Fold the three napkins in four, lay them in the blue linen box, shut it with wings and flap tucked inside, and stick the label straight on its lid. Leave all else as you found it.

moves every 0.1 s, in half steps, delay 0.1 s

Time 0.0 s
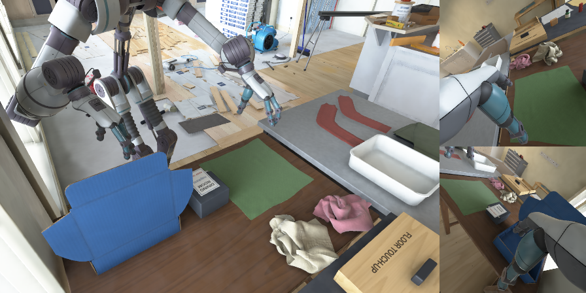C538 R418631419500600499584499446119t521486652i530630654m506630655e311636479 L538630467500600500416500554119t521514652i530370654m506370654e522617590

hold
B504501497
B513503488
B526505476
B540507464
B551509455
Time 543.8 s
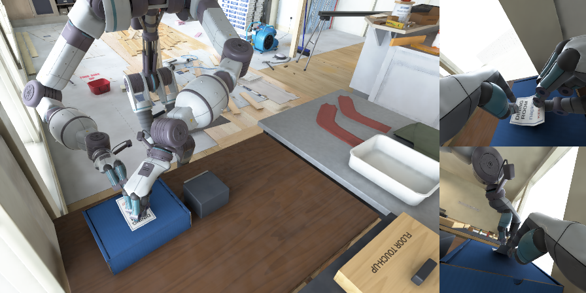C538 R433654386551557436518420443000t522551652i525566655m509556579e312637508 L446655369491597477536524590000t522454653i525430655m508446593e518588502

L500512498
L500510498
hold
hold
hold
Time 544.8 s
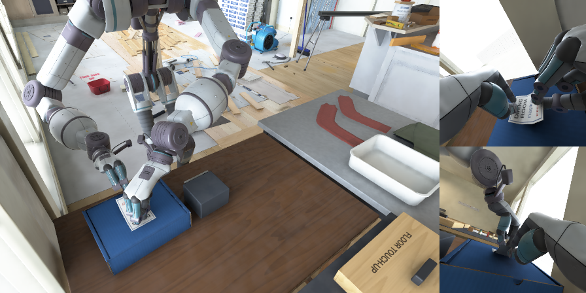C538 R434653386551557436518420443000t522550652i525566655m509556579e312637508 L446657369491597477536524590000t522453653i525430655m508446593e517590502

Lt499502500
Lt499502501
hold
hold
hold
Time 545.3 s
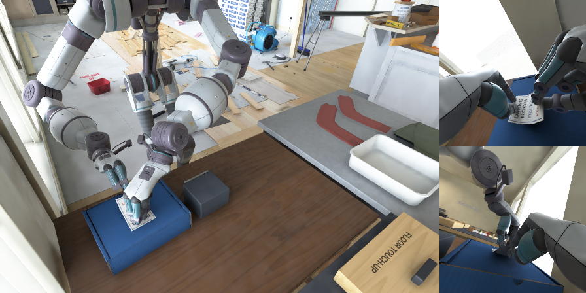C538 R434653386551557436518420443000t522550652i525566655m509556579e312637508 L446657369491597477536524590000t522453653i525430655m508446593e516590501

hold
Lt499503500
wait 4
Lt498503501
hold
hold
R500498500t502506499i501493498 L500508500t498503501
R498496502t500501500i500498500
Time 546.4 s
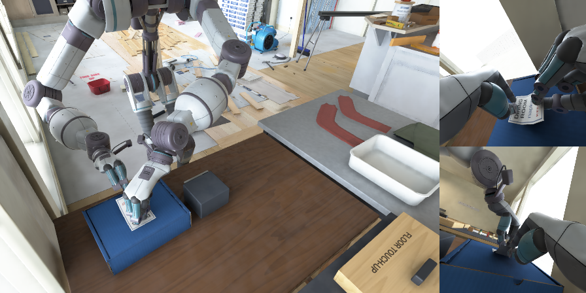C538 R434653386551557436518420443000t522550652i525566655m509556579e312637508 L446657368491597477536524590000t521454653i525430655m508446593e516590501

Rt500499500i500501500
Lt499504501
Rt500500499i500501499
Rt501500500i500502500
R495500505t500497499i499504500
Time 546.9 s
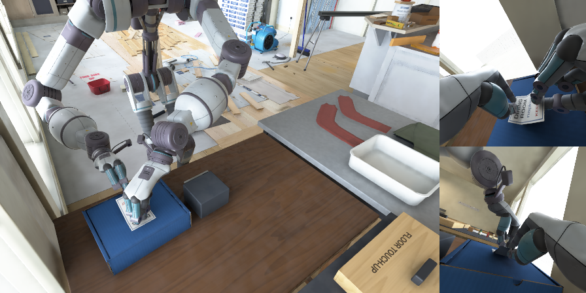C538 R433653386551557436518420443000t521548653i525567655m509556579e312637508 L446657369491597477536524590000t521454653i525430655m508446593e516590501

R492498510t500492500i499508500m500499505
R488498516t500491500i499507500
R485496519t500492500i499506500m500499509 L502508498t498504501
R483498521t500494500m500500506
R483498519m500501505 Lt497504501
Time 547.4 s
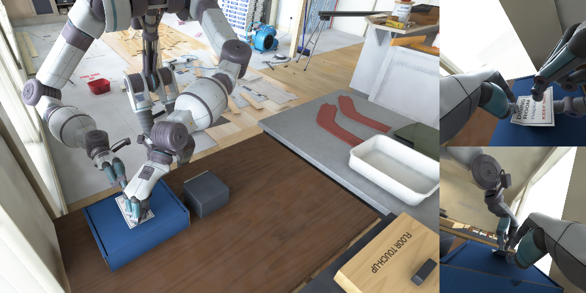C538 R432653388551557436518420443007t521538653i524575655m509554584e310636511 L445657369491597477536524590000t523454653i525430655m508446593e516590501

R483496521t500499500m500500503e477484513
R481496522t500501500m500500503e475482513 Lt496503501
R480492524t500502499m500500503e474482515
R481494522t500503500e479488520 L502508498t496502500
R481494520m500500502e481490520
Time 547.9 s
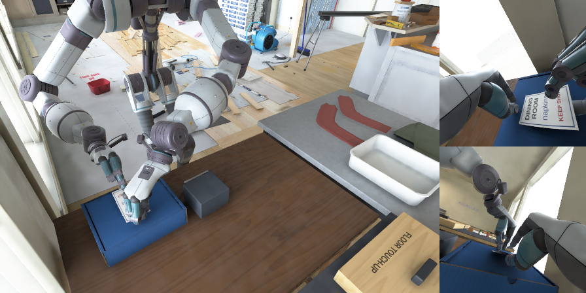C538 R427652394551557436518420443010t521535653i524577655m509554591e305634515 L445657369491597477536524590000t522455654i525430655m508446593e516590501

R483494521t500502500e483490523
R483492523t500502500e483488523
R483488521t500502500e481486520
R481490522e481486520
R481488520e481486520 L502510498
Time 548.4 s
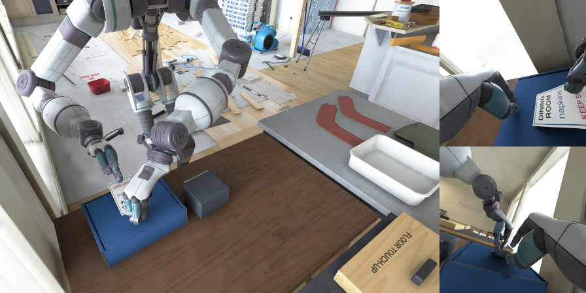C538 R423649400551557436518420443007t522538653i524577655m509554593e300630520 L445657369491597477536524590000t521455653i525430655m508446593e516589501

R483486519e482486518 L502510498
R485488519t499500500e482484516
R486488517e482486516 L502508498
R486486515e484484515 Lt498502501
R487488513e485486513
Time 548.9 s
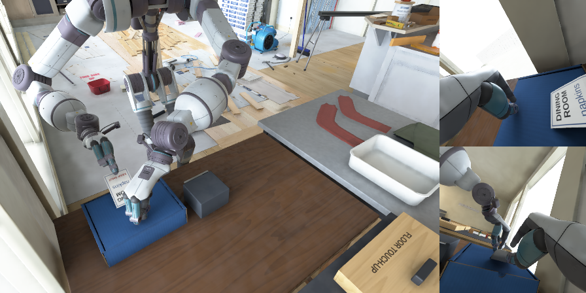C538 R419646405551557436518420443006t521539653i524577655m509554593e295627525 L445657369491597477536524590000t521454653i525430655m508446593e516590501

R487486513e487486513 L502510498
R489490514e487488511 Lt499502500
R489486512e487486511
R492488510e488486510 L501508496
R492490508e490488508 Lt500504501
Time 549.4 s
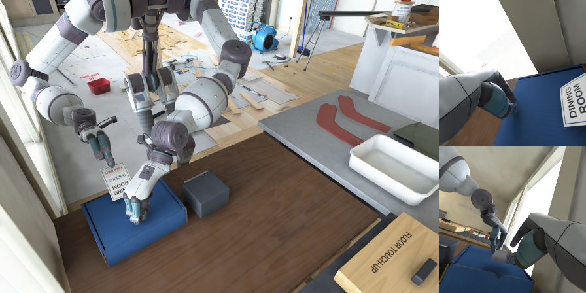C538 R416642409551557436518420443006t521539653i524577655m509554593e292623528 L446657369491597477536524590000t520453653i525430655m508446593e517590501

R495496505e494494507 L500508498
Rt500499500e497498503
Lt500503501
hold
L500510500
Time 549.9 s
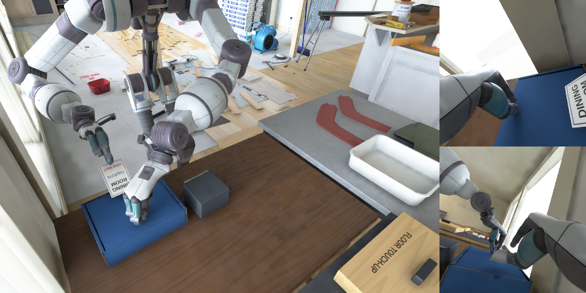C538 R414641410551557436518420443006t521539653i524577655m509554593e290621529 L446657369491597477536524590000t521454653i525430655m508446593e516589501

Rt501500501
Lt501503501
R498502498 L500508498
hold
hold
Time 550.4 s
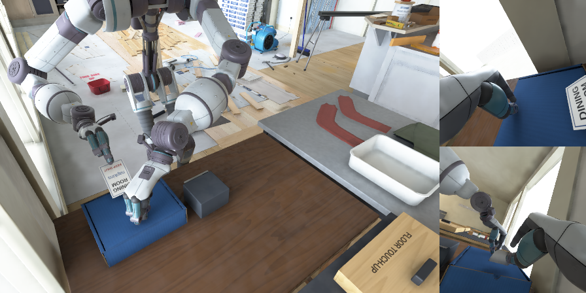C538 R414641410551557436518420443007t522538654i524577655m509554593e290621529 L446657369491597477536524590000t521454653i525430655m508446593e516589501

Rt500500499 L498510500
hold
hold
Lt501504501
hold
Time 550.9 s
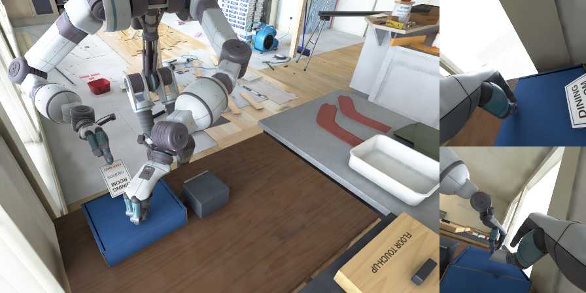C538 R414641410551557436518420443007t522538653i524577655m509554593e290621529 L446657369491597477536524590000t521454653i525430655m508446593e516589501

Rt500501500
hold
hold
Rt499500500
hold
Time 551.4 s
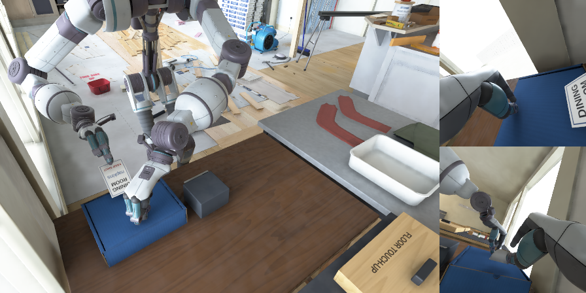C538 R414641410551557436518420443006t522539653i524577655m509554593e290621529 L446657369491597477536524590000t521454653i525430655m508446593e516589501

Re510514510
Re525538534
Re540556550 L500508500
Re545558553 Lt502504501
R500500498e543550546
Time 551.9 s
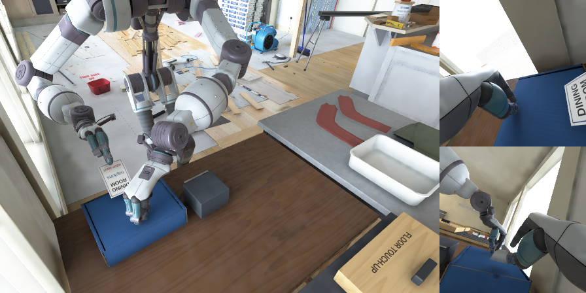C538 R414641410551557436519420443006t521539653i524577655m509554593e295627535 L446657369491597477536524590000t521454653i525430655m508446593e517590501

Re540542540
Rt500499500e538536533 L498508500
Re532532530
Re531528525 L498510500t501504501
Re528526523
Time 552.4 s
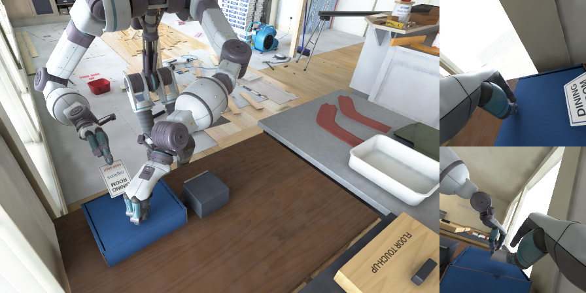C538 R414641410551557436519420443007t521539653i524577655m509554593e304638544 L446657368491597477536524590000t521454653i525430655m508446593e516590501

Re528522521
Re527520518
Re525518516
Rt501500501e523518515 L498508500t501504501
Re523518515
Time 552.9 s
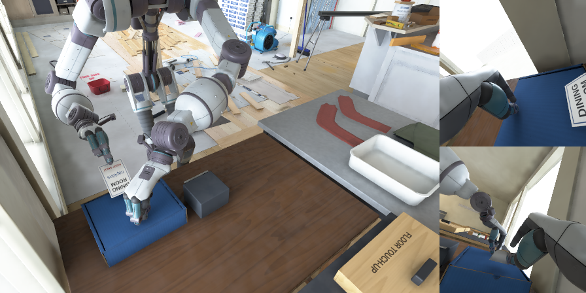C538 R414641410551557436518420443007t521538653i524577655m509554593e311643549 L446657368491597477536524590000t521454653i525430655m508446593e516589501

Re525518516
hold
hold
Rt500501499
hold
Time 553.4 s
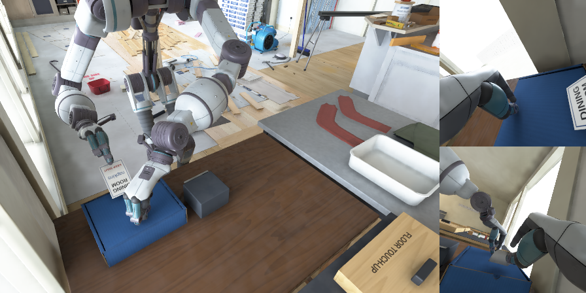C538 R414641410551557436519420443007t522538654i524577655m509554593e315646552 L446657368491597477536524590000t522455653i525430655m508446593e516590501

hold
hold
hold
hold
R506500491502502498500 L498496500t501507501i499496500
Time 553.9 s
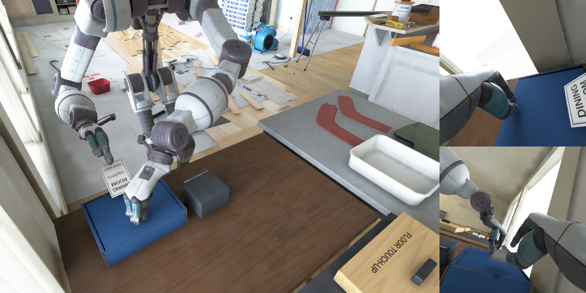C538 R414641410551557436519420443006t522539653i524577655m509554593e315646552 L446657368491597477536524590000t521455653i525430655m508446593e516590501

R512500484 L498484500t501512501i499493500
R515500479503500497500t499499500 L500478500502504500500t501515500i499491500
R515500477 L502482498502508498500t499505499
R518502475 L500490498505512497500t499500499
R520504474 L498496500507518495500
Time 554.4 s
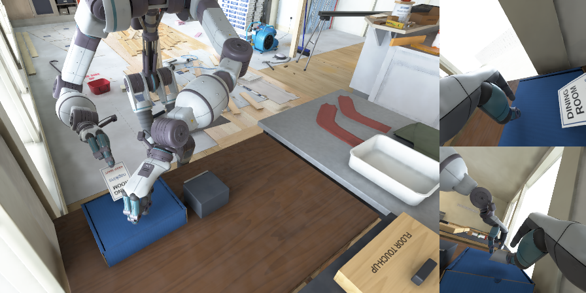C538 R417641406552557437517420442007t521539653i524577655m509554593e318648548 L446654368491597478538523589013t522468654i524422655m508446593e517587501

R523504470 L500496500510522494500t500498500
R525504469 L500496498510524494500
R527504469 L500496498510526494500
R525506469 L500498500510528492500
R523506468 L500498502510528492500
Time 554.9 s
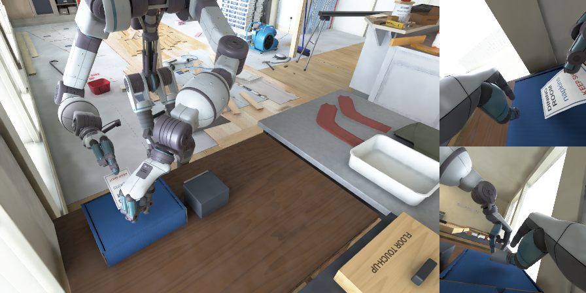C538 R423641399552557437517420442007t521538653i524577655m509554593e323651539 L446653368493599487555515582011t522465653i523420655m508446593e512585498

R523504470t500501500 L500498502510526492500
R522506476 L500500502510524494500
R519506480 L500500500510520494500
R517506481 L502500500507518495500
R514506485 L500498502507516495500
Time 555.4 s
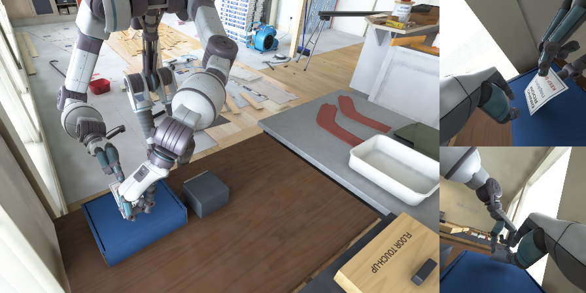C538 R428643392552557437517420442006t521539653i524577655m509554593e328654532 L446653369497600495572505569011t522465653i523420655m508446593e501583494

R513506489 L500500502507514495500
R510504490 L500500502505512495500
R506504493 L500500502503508497500
Rt500500501
Rt500499501
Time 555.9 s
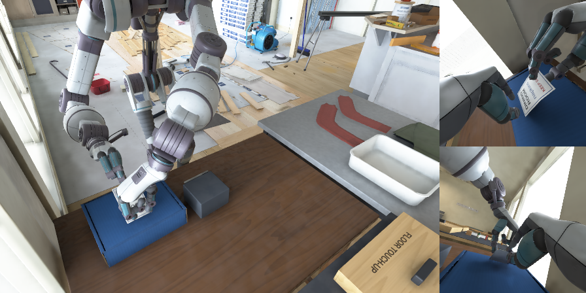C538 R431644389552557437517420442006t521539653i524577655m509554593e331655529 L446652370500600500580500560011t522465653i523420655m508446593e491581491

hold
hold
hold
Rt501500499
R500500502
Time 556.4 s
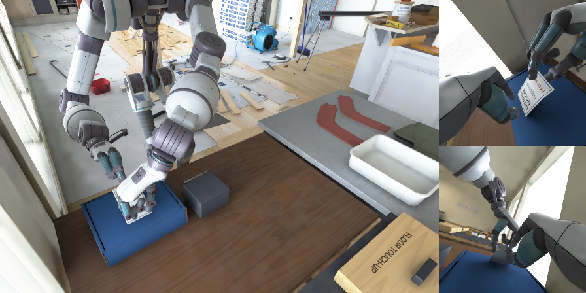C538 R431644389552557437517420442007t521538654i524577655m509554593e331655529 L446652370500600500580500560011t522465653i523420655m508446593e491580491

hold
hold
hold
R500500500
R500504500t500501500
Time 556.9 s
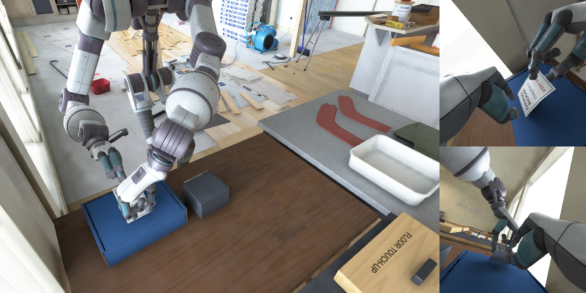C538 R431644389552557437517420442007t522538653i524577655m509554593e331655529 L446652370500600500580500560011t522465653i523420655m508446593e491580491

R500508500500498498500
R500510500
R500510500502498500500t499500500
R500510502507498506500
R499508504510498508500
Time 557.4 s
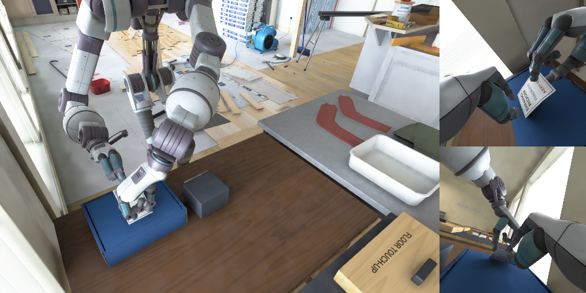C538 R431646389553558438517421441006t522539653i524577655m509554593e330655529 L446652370500600500580500560011t522465653i523420655m508446593e491580491

R497506503512500509500
R497506505512500509500
R497506505514500511500
R497506503516500512500
R500506500516500512500
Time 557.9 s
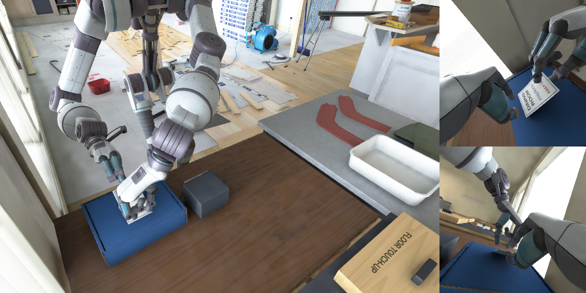C538 R430648391548569445524430433006t521539653i524576655m509554593e324651524 L446652370500600500580500560011t522465653i523420655m508446593e491580491

R501506496516500512500t500499501
R503506497517500514500
R503506497517498514500
R503504495517498514500
R503506495517500514500
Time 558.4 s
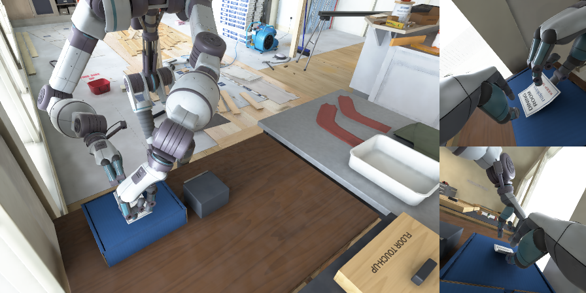C538 R430650390540580456531443424007t521538654i524576655m509554593e319645514 L446652370500600500580500560011t522465653i523420655m508446593e491580491

R505506495516500512500
R505504495516500512500t500500499
R503504495514500511500
R503504497514500511500
R503506497512500509500t501500500e495476460
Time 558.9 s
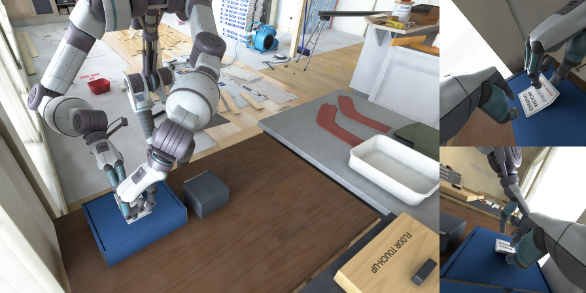C538 R431652389531589467536457417007t521538653i524576655m509554593e318639503 L446652370500600500580500560011t522465653i523420655m508446593e491580491

R503504497512500509500
R503504497510500508500
R502504498510498508500t500501500
R502502498509498506500
hold
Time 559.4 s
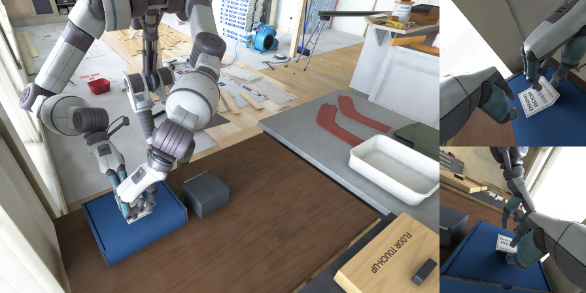C538 R431654389524594476539468414006t522539653i524576655m509554593e317635495 L446652370500600500580500560011t522465653i523420655m508446593e491580491

hold
hold
L495500505
L490502510
L484504515
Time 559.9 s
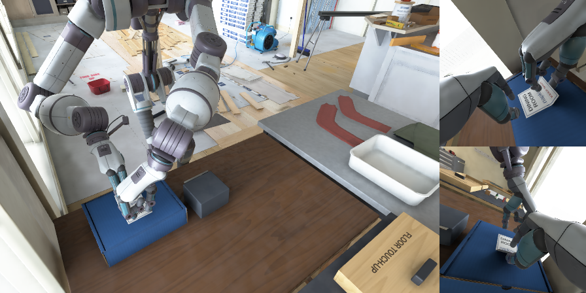C538 R431653389524594477539469413006t522539653i524576655m509554593e317633493 L446652370500600500580500560011t522465653i523420655m508446593e491581491

Rt500499500 L482506518500500502500e531506509
L483510519e527508508
L486516515e519510506
L489518512e507512506
L492518506e503510503
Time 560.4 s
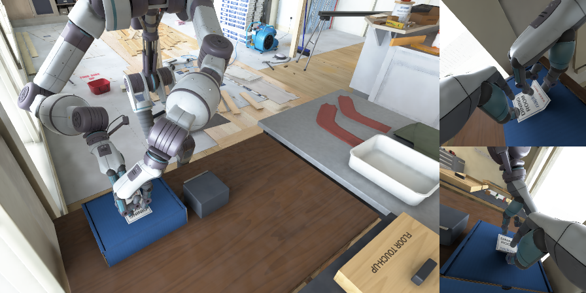C538 R431654389524594477539469413007t521538653i524576655m509554593e317633493 L442655374500600500580500560011t522465653i523420655m508446593e498583493

Le500504502
hold
R500500500 L500498500
hold
hold
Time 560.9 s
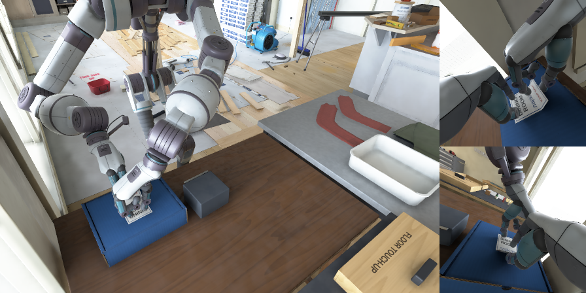C538 R431653389524594477539469413007t522538653i524577655m509554593e317633493 L441657375500600500580500560011t522465653i523420655m508446593e498584493

hold
hold
Rt500501500 L500506500
Rt499501501 L500510500
L500514500
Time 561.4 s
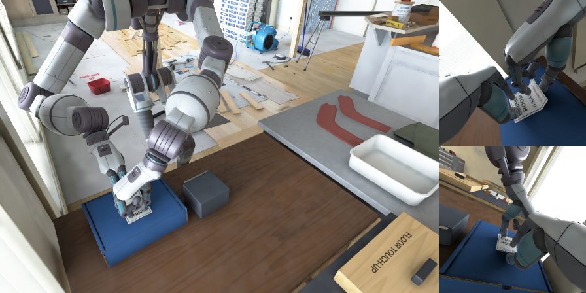C538 R431654389524594477539469413006t521539653i524577655m509554593e317634493 L441657375499600500580500560011t522465653i523420655m508446593e498584493

L500512500
L500514500
L502516500t499499500i499499500
Rt500500499
Rt501500499 L502514500
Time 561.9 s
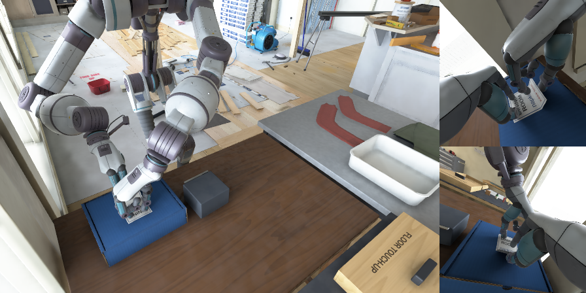C538 R431653389524594477539469413006t521539654i524577655m509554593e317634493 L441658375499600500580501560011t521465653i523421654m508446593e496585493

Li500499501
Lt500499500
L502512500i500498501
hold
hold
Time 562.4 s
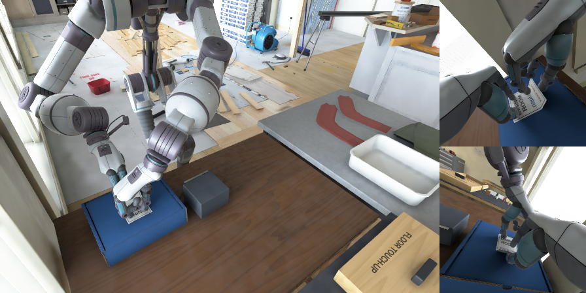C538 R431654389524594477539469413006t521539653i524577655m509554593e317634493 L441658375499600500580501560011t521464653i523421655m508446593e497585493

Li499497501
hold
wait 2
R498502502
R495502503 Lt500499500
R495502505 Li499496500
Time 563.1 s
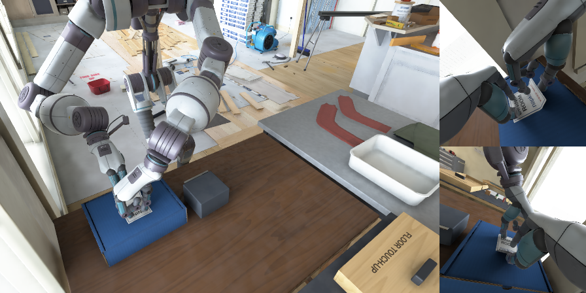C538 R431653390524594477539469413006t521539653i524577655m509554593e317634493 L441658375499600500580501560010t521464653i523421655m508446593e497585494

R495500505
R495500505 Lt500499500
R495500503 L500512498
R495502503
R495502503
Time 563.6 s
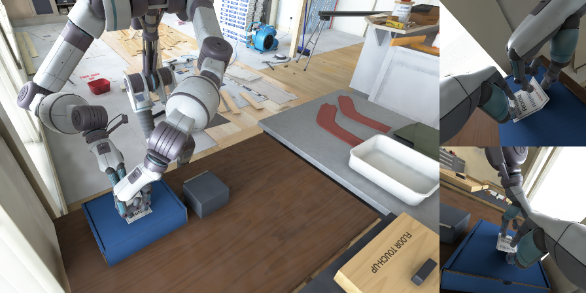C538 R430653391524594477539469414006t521539653i524577655m509554593e315633495 L441658375499600500580501560010t521464653i523420655m508446593e497585493

R495504503
R495502503
R495502505 L500514498
R495502505
R495502505 Li499496501
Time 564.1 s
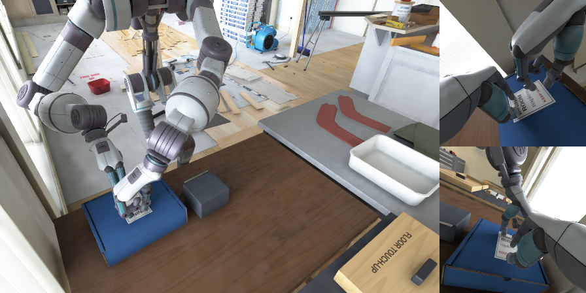C538 R429653393524594477539469413006t521539653i524577655m509554593e314633496 L441658375499600500580500560010t521464653i523420654m508446593e497585493

hold
R498502500
hold
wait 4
R501504496
Li499495501
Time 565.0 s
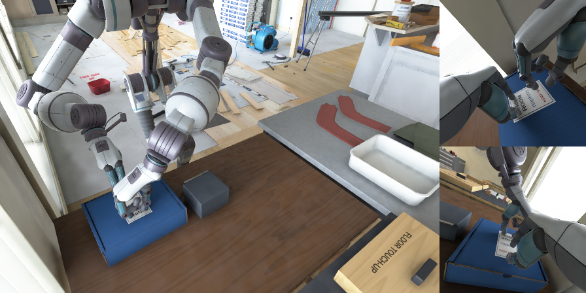C538 R428654394524594477539469413006t521539653i524576655m509554593e313633497 L441658375499600500580500560010t521464653i523420655m508446593e497585493

hold
hold
R495492503497500497500t500496500i499505500 Lt500499499
R490484510493500494500t500492500i499508500
R483476519490502492500t500489500i499511500
R481474522488502491500t500489500i499511500 Li499494502
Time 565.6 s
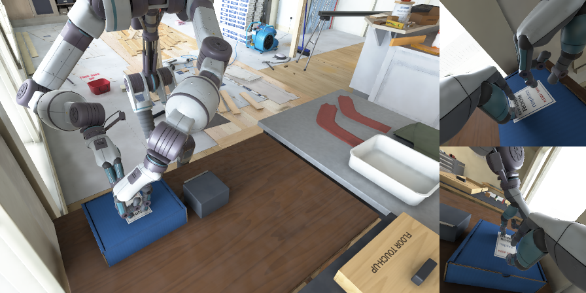C538 R427651395526593474539465414014t521534653i523582655m509554593e312633499 L441658375499600500580501560010t522463653i523421654m508446593e497585493

R477474528486500491500t500489500i499511500 Lt500501500i500496501
R474476533483500492500t500489500i499511500 Lt500497500i500502500m500500498
R468478540480502496500t500488500i499511500 Lt500501501i500498500m500500499
R463480545476506497500t500488500i499511500 Lm500500501
R458482548476506499500t500488500i500511500 Li500497501m500500501
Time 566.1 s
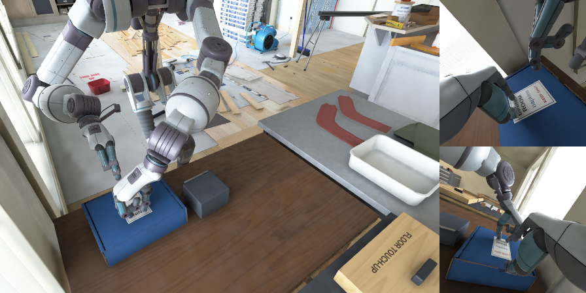C538 R421644403531587461535451420039t521517653i521599655m509554593e307635515 L441658375499600500580501560009t521463653i523421654m509446592e497585493

R456488550476506499500t500488500i500511500 Li499497501
R455488545478504499500t500488500i500511500 Li499497501
R456494541478504499500t500489500i500511500 Li499496501
R459496536482504498500t500489500i500511500 L502514500
R464502531484504498500t500489499i500511499 Lt500502501
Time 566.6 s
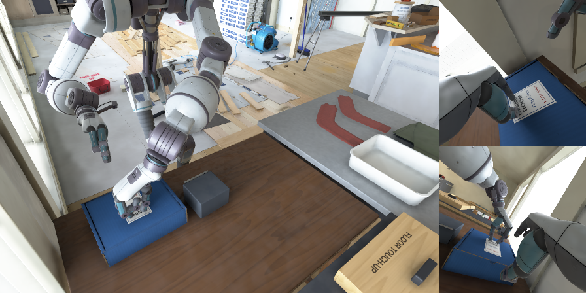C538 R410640415530576443531435430067t521499653i521618655m509554593e306639542 L441658375499600500580501560009t521463653i523421655m509446593e497585493

R472502526488504499500t501489499i501510498 Li499495501
R477502521490502500500
R485502513t500496499 Lt500503500
Lt500504500
hold
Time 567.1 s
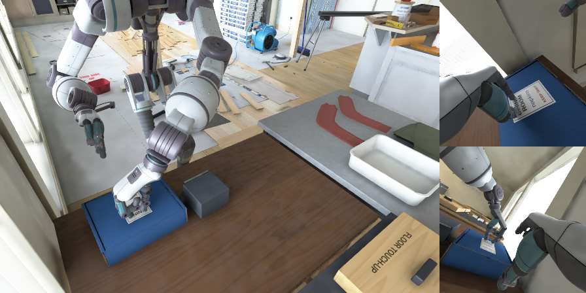C538 R404640420530571436530429436084t522487652i522629653m509554593e308640559 L441658375499600500580501560009t521463653i523421655m509446593e497585493

Li499495501
Li499494501
hold
hold
Li499494501
Lt500503501i499493501
hold
hold
hold
hold
hold
hold
Li499495501
hold
hold
Li499496501
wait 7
Lt501502501i499496501
hold
hold
hold
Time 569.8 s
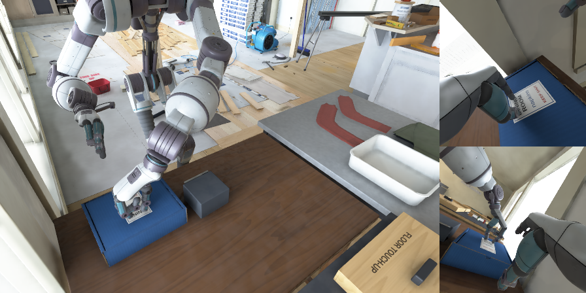C538 R404640420530571436530430435085t521487652i522629653m509554593e308640560 L441658375499600500580501560011t521464654i523419655m509446593e497585493

Lt501503500i499497500
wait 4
L504512499
L505512497
L507512495
L508512494
L510510492500500500500
L510510492498500502500t499501501i500498501
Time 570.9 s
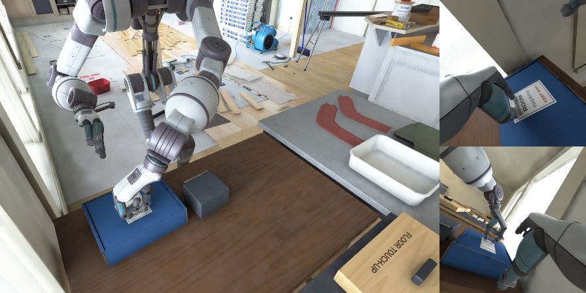C538 R404640420530571436530430435085t521487652i522629653m509554593e308640560 L441658374499600500580501560012t523465653i523419655m509446593e496585493

L510512492t498501501
L508512494t497501501i500500501
L508512494t495501500
Lt494501500i500501500
Lt493501499
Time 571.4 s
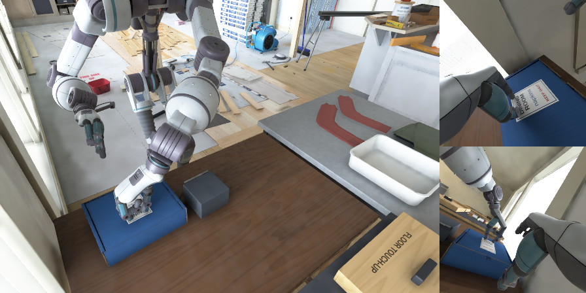C538 R404640420530571436530430436085t521487652i522629653m509554593e308640560 L442658373498600499580502560012t525465654i523418656m509446593e494585493

Li499501499
Lt494500499
Li499502499
hold
hold
Li500501500
